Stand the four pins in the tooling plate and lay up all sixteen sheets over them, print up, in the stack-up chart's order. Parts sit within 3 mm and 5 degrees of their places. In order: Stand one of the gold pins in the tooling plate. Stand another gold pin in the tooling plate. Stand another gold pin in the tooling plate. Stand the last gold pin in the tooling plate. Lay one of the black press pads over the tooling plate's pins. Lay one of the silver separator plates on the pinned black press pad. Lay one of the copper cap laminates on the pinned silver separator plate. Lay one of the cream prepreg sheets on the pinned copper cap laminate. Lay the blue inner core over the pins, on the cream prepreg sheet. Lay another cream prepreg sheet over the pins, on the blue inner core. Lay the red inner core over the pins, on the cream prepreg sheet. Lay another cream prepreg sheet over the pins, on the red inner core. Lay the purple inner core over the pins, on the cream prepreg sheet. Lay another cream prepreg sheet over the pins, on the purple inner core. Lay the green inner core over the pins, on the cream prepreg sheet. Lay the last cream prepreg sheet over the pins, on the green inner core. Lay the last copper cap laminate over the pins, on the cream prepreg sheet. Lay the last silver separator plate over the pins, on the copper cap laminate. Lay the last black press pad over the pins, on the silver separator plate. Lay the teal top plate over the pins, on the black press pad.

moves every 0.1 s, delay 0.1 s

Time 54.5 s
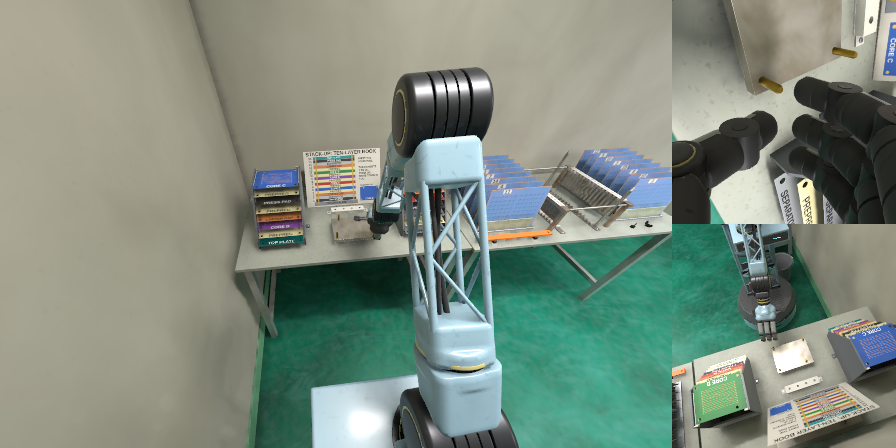C544 R545688444506579561509438578011t500482676i530516678m500517678r470516678e537535342 E494543

R518498497517493499500
R525497503516491500500
R530496508515489501500
R536495512514489501500
R545494515512490501500
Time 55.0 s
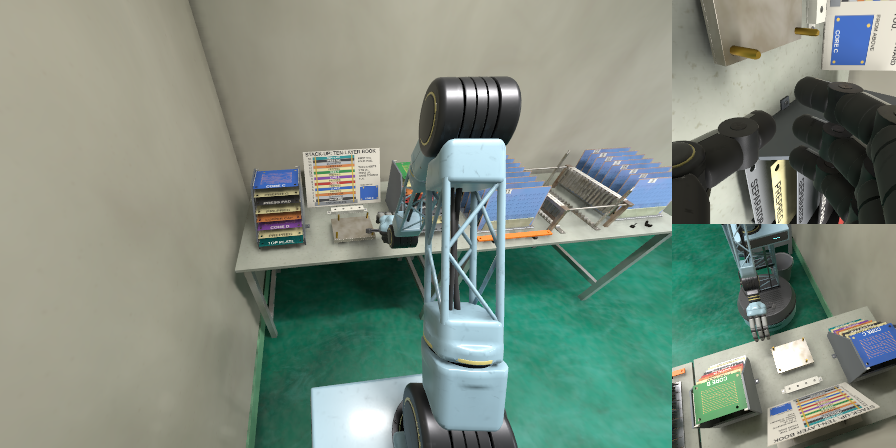C544 R555686444498557582500418557012t500481676i530516678m500517678r470516678e552538346 E494543

R549493517510492501500
R552493518507495501500
R551494519504498500500
R548497520502499500500
R543498520
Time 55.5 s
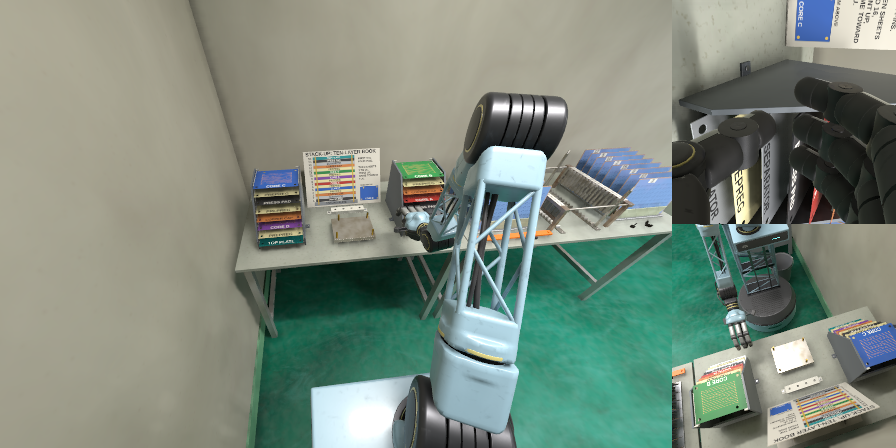C544 R579683453488545589495411544012t500482676i530516678m500517678r470516678e574545349 E494543

R537500519501500500500
R529502517
R519502513
R512501508
R505500503
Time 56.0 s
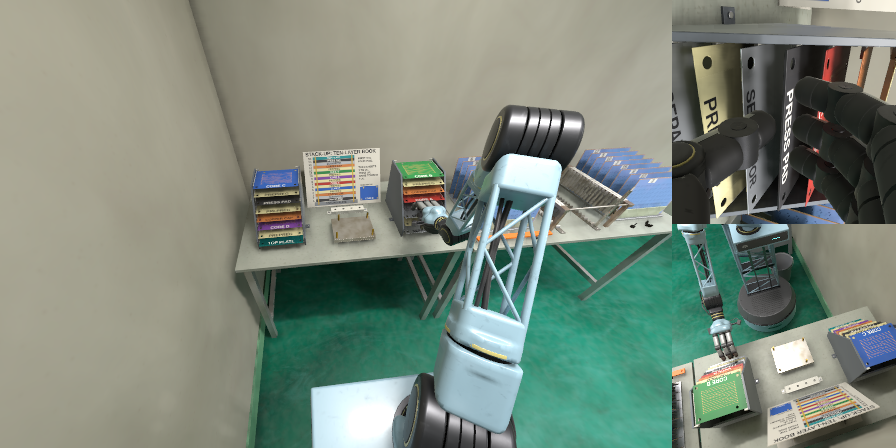C544 R597683462488544589495410543012t500482676i530516678m500517678r470516678e584551350 E494543

hold
hold
R500503506
R499506513500501500500
R499508518
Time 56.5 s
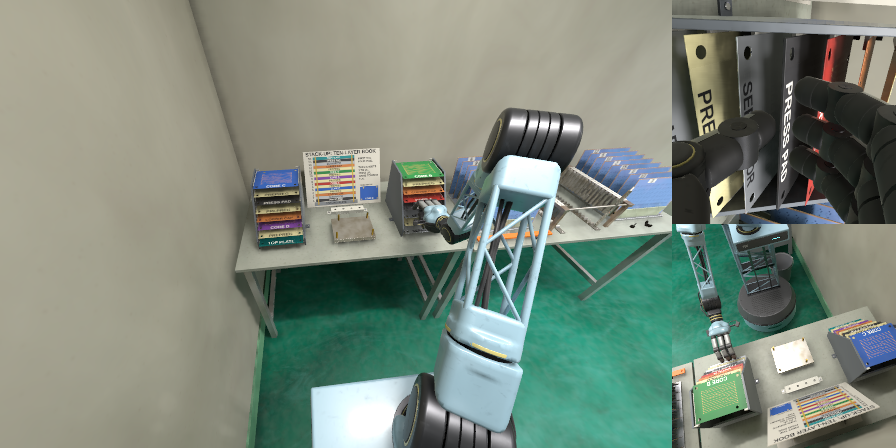C543 R598684465488543589495410543012t500482676i530516678m500517678r470516678e585551351 E494543

R499508518499501499500
R499507515
R499505512t500502500i500499500m500498500r500499500
R499503506t500505500i500495500m500495500r500495500
R500501503
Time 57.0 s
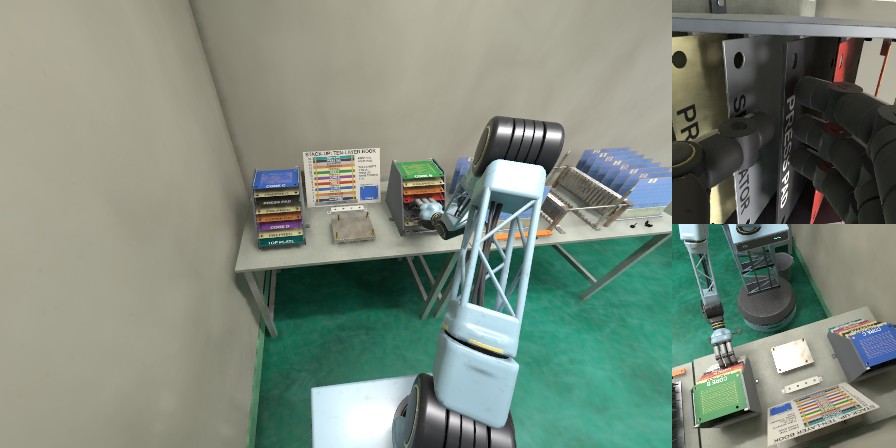C544 R597688472489544589495410544011t500482676i530516678m500516678r470516678e584556356 E494543

Rt500505500i500495500m500495500r500495500
R500500501t500501500i500498500m500495500r500499500
Rt500506498i500497499m500497499r500497499
Rt500517492i500491496m500492496r500491496
R500500499t500527485i500486493m500487493r500485493
R501497491503500501500t500529484i500484493m500485493r500484493
R502494481506500501500t500528484m500485493r500484493
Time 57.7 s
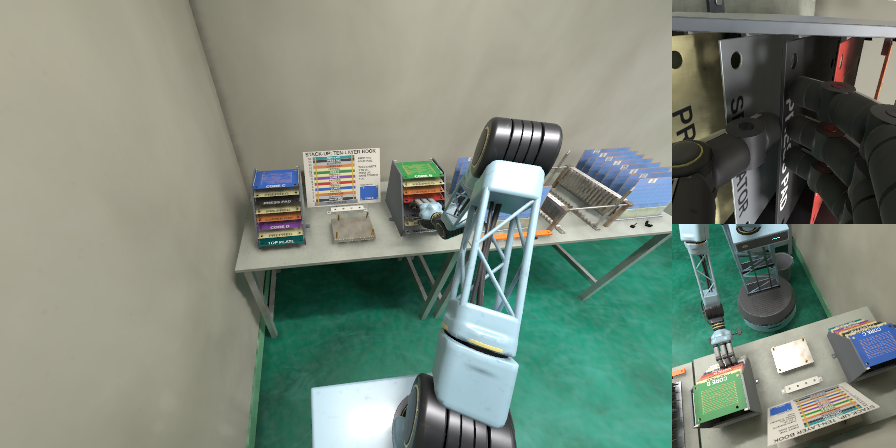C544 R597687473489544589495410543000t500488675i530511677m500511677r470511677e584557356 E494543

R504487471511500501500
R505481464515500502500
R506476458516500502500i500485493m500485493
R506474455516500502500
R505476451513499502500t500524487i500484493m500484493r500484493
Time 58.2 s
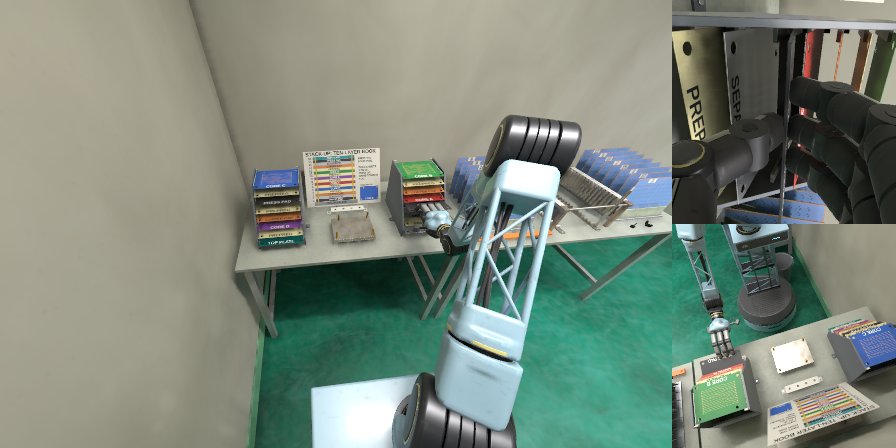C544 R600678456489523597497403523000t500491673i530510677m500511677r470511677e590554351 E494543

R506481449509499501500
R504487452506500501500
R498492458
R486498469t500522488i500483492r500483492
R472502479502499500500
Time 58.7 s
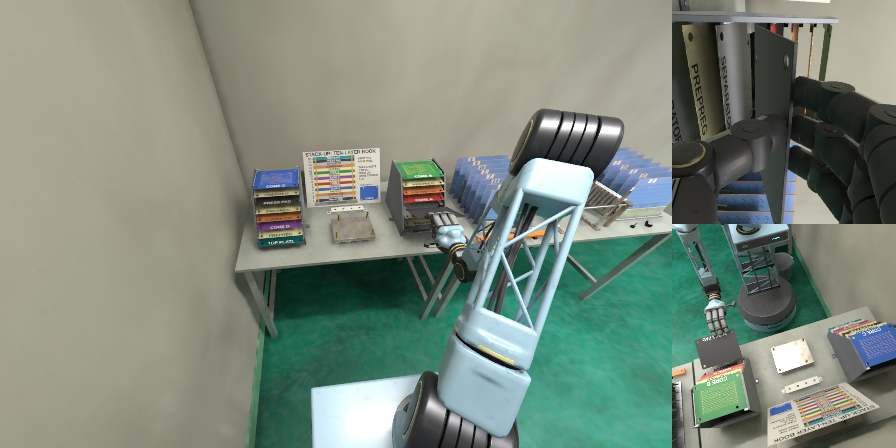C544 R601671434489512599499401512000t500492673i530511678m500511678r470511678e595550345 E494543

R457506488503499500500
R448509491
R445509492502500500500
R444508492502500501500
R444509494502500501500
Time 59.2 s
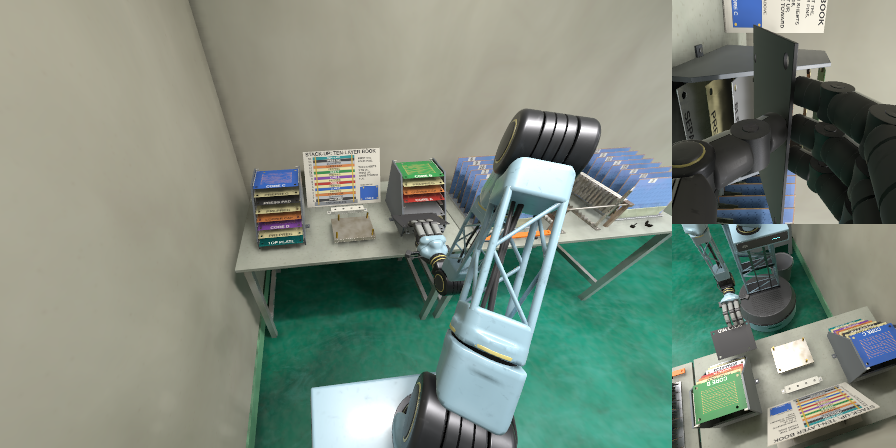C544 R580674426488509599499400509000t500492673i530511678m500511678r470511677e589552350 E494543

R444510496503500500500
R445511501504499500500t500521489i500482492m500483492
R446513506504499500500
R447514514504500501500
R449515519505500501500
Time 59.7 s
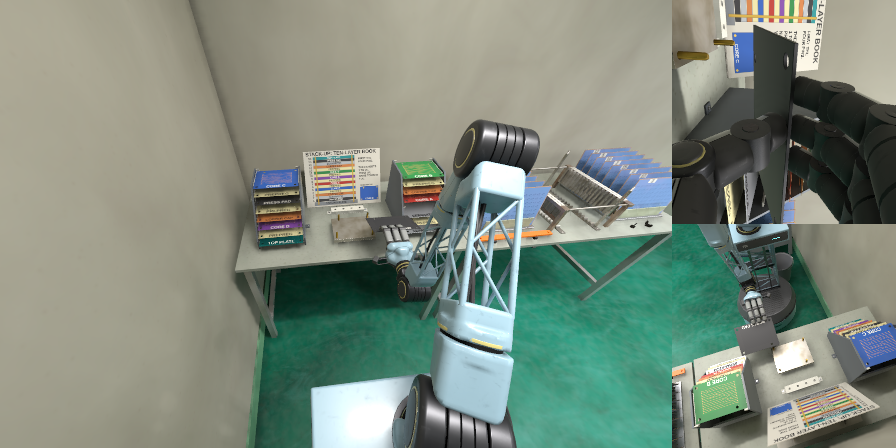C544 R551679425488504599500400504000t500492673i530511678m500511678r470511677e577562362 E494543

R452516525505500501500
R455516528505500500500
R456516530506500500500
R458515529506500501500
R465514525505500501500
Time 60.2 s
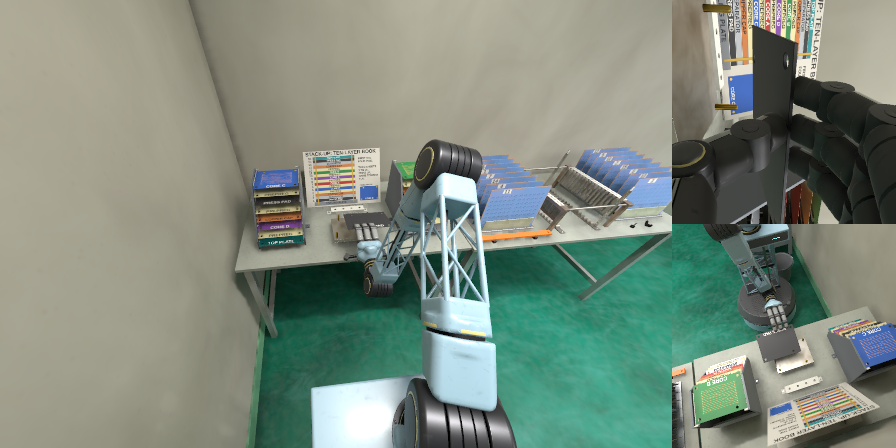C544 R524688440488494599501400494000t500492673i530511678m500511678r470511677e560582377 E494543

R472512520
R483511512502499500500
R492510506t500520490i500482491r500483492
hold
R500502500
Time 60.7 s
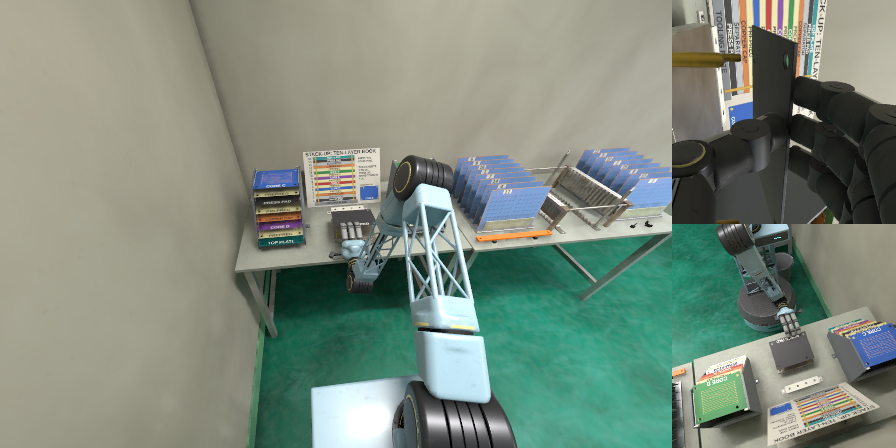C544 R513694447488490599502401490000t500491673i530511678m500511678r470511677e554590380 E494543

R500500500
hold
hold
hold
R501504501500500499500
R501509502500500498500
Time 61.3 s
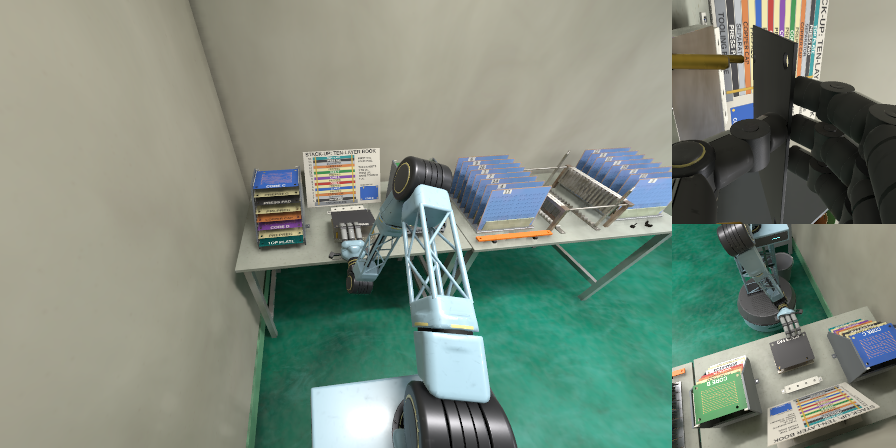C544 R513695447488490599502400490000t500491673i530511678m500511678r470510677e555590380 E494543

R501510502499500498500
R500508501498500499500
R500505499497500499500
R500505499496500499500
R500504499495500500500t500519491i500481491m500483492
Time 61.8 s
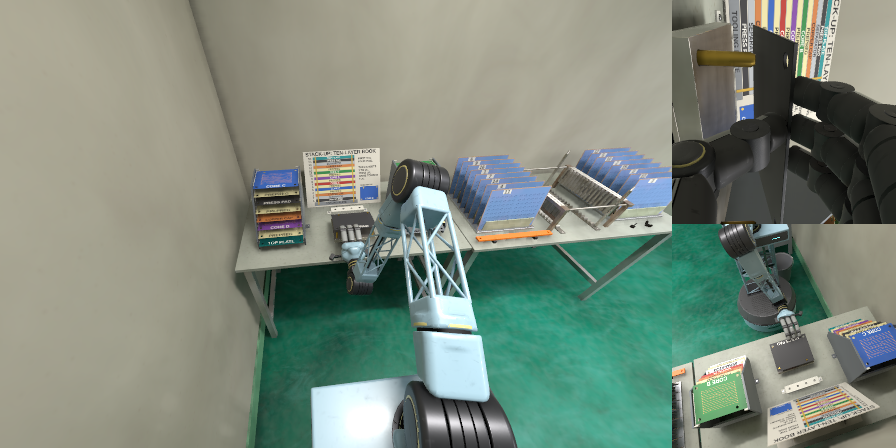C544 R513699448488493599500400493000t500491673i530511678m500511678r470510677e554592381 E494543

R500504499494500500500
R500504498494500499500
R500504498494500499500
R501504498494500499500
R501503499494500499500
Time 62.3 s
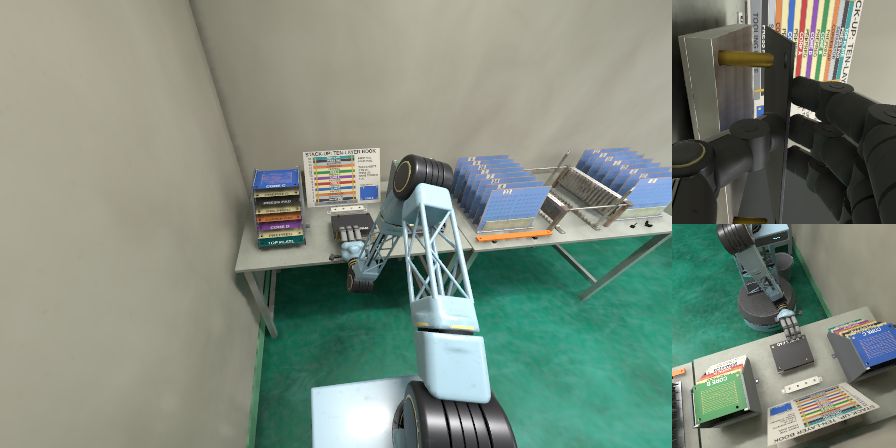C544 R513702447488503599499400503000t500491674i530510678m500510677r470510677e555588380 E494543

R501503499495500499500
R500503499495500499500
R500503499494500499500
R500502499494500499500
R500502499495501500500
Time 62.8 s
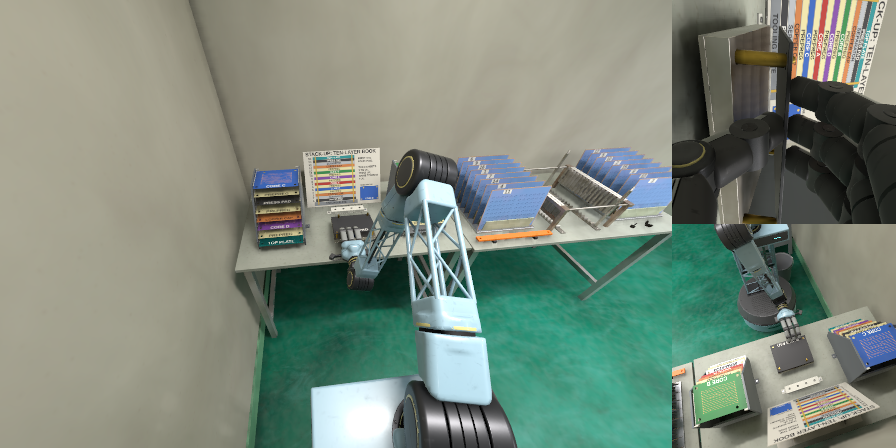C544 R514704447488512598497401512000t500490674i530510678m500510677r470510677e555584378 E494543

R500503499495500500500
R500503500495500499500
R501502500495500499500
R500501500495500499500
R500501499495500499500
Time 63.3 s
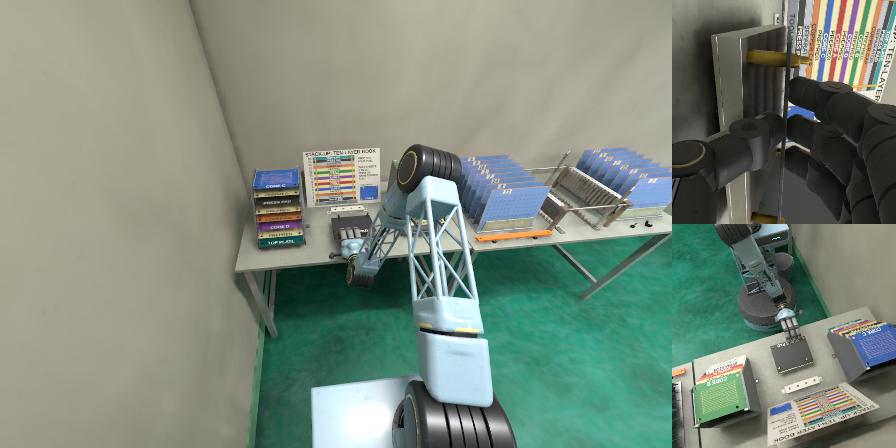C544 R514705447488521597497402521000t500490675i530510678m500510677r470510677e555579376 E494543

R500501499
hold
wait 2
Rt500511495i500491496m500492496r500492496
R500499499t500500499i500499500m500499500r500499500
R500498499t500499500i500501500m500501500r500501500
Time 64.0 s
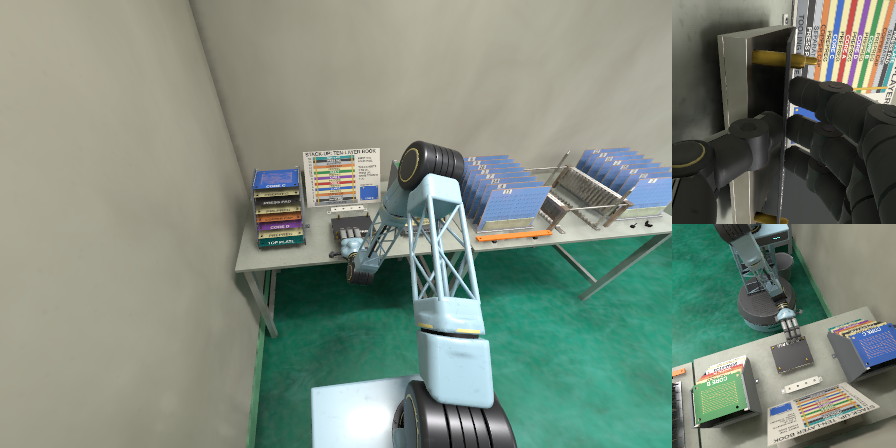C544 R514706447488524596496403524000t500489675i530510678m500510677r470510677e555578375 E494543

hold
Rt500500499i500501500m500501500r500501500
R500498499m500501500r500501500
R501498496t500497500i500504500m500504500r500504500
R501498492499500501500t500497500
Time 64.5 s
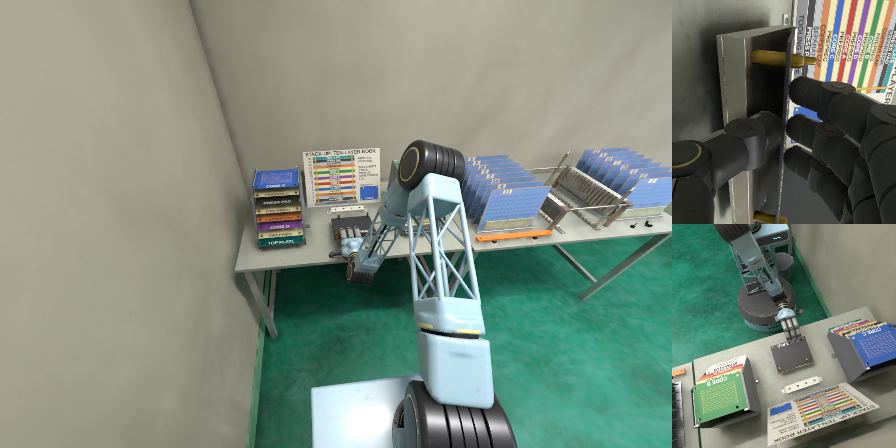C544 R514705447488525596496403524002t500486675i530512678m500512678r470511678e555577375 E494543

R502499489t500497500e506499499
R502499487i500501500m500501500
R504496483
R508492480i500501500
R519489485t500499500m500501500r500501500
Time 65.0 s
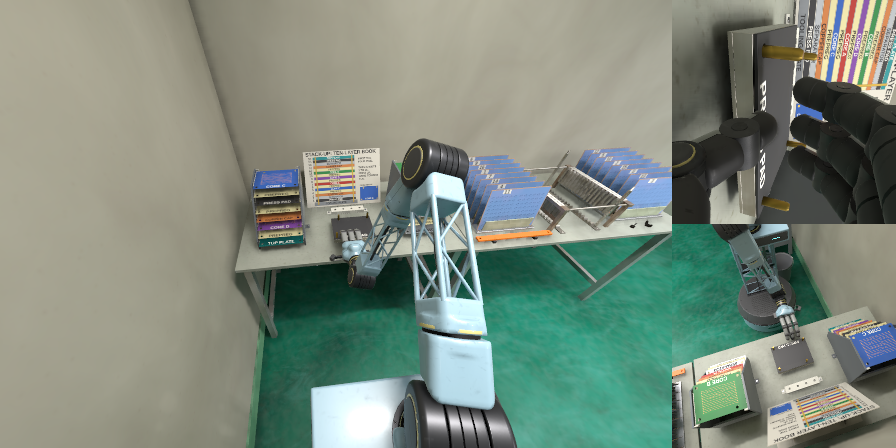C544 R515704441488526596497403525009t500483675i530515678m500515678r470515678e557576374 E494543

R532489494501500500500t500499501
R543488504
R550488508t500499501m500501500
R554487511501500501500r500501500
R555487511e535487484
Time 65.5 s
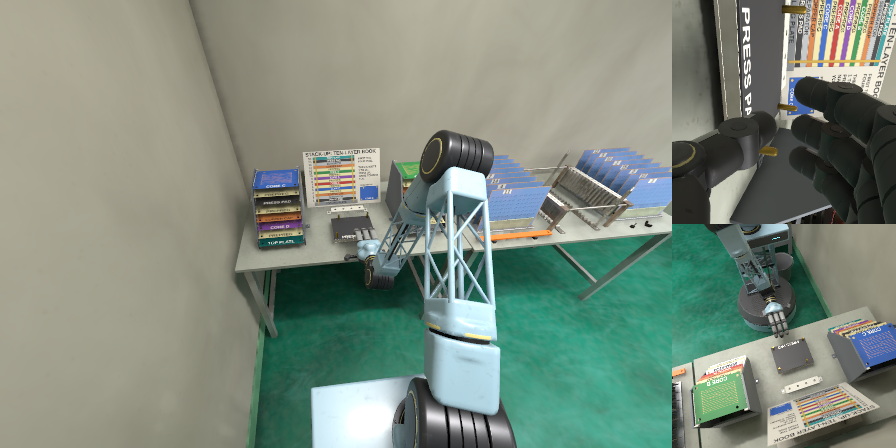C544 R532699439488525596497403525011t500482676i530516678m500516678r470516678e567569369 E494543

R554488511e533487483
R555488511e530487482
R554489511499500499500e527487481
R555490512498500499500e525486481
R555491511496500500500
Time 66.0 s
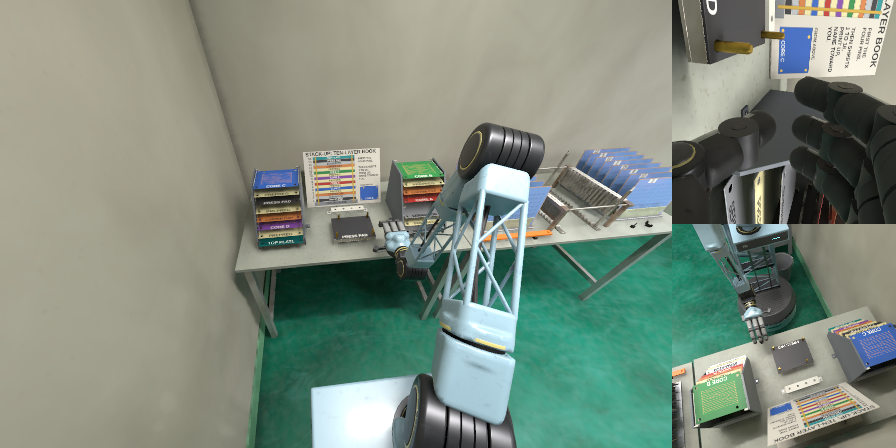C544 R560692445488524596497403524012t500482676i530516678m500516678r470516678e583562360 E494543

R554492511495500500500
R552493512493500499500
R549495514490500498500
R540496516487500498500
R531499516485500498500
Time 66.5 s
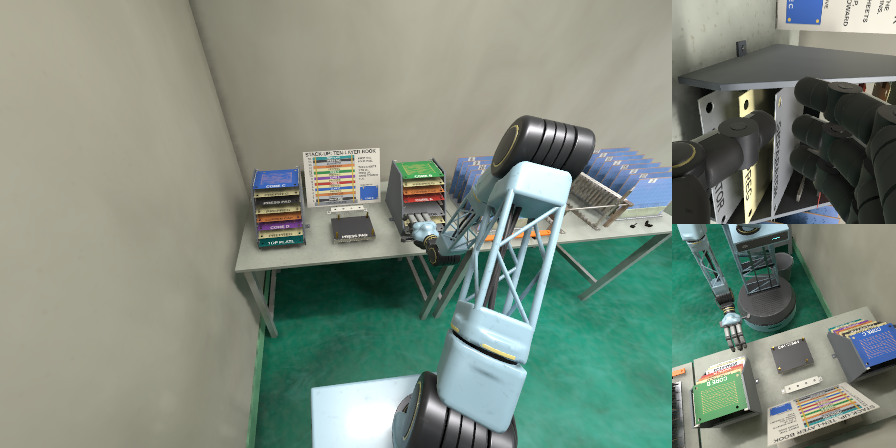C544 R590689452489536592495407536012t500482676i530516678m500516678r470517678e593553349 E494543

R524500515486500498500
R520500512487500498500
R514500509490500499500
R508499507493500499500
R504500503
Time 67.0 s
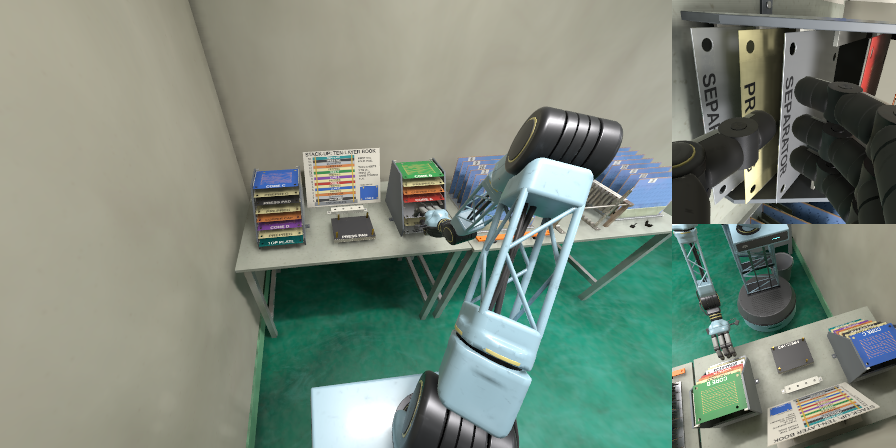C544 R600689458489555583493417555012t500482676i530516678m500516678r470517678e594550345 E494543

hold
hold
hold
R499504507499501500500
R498509513
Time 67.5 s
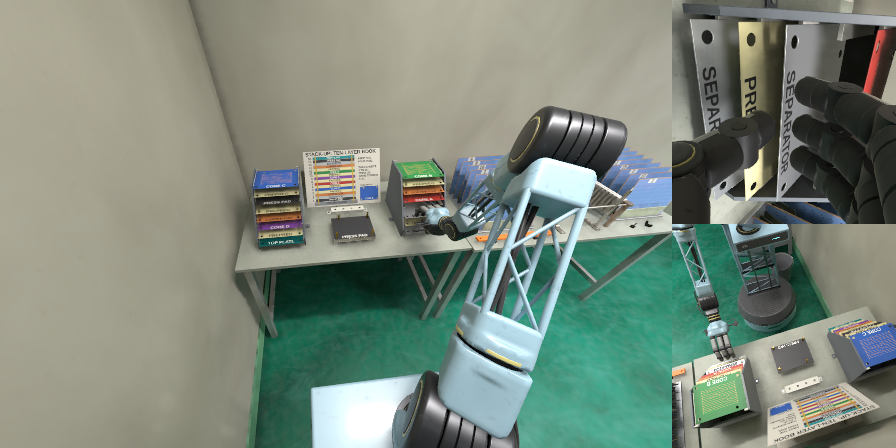C544 R601689459490557582492418557012t500482676i530516678m500516678r470517678e594550345 E494543

R497512518
R497513518
R498509518
R498506518
R498502516
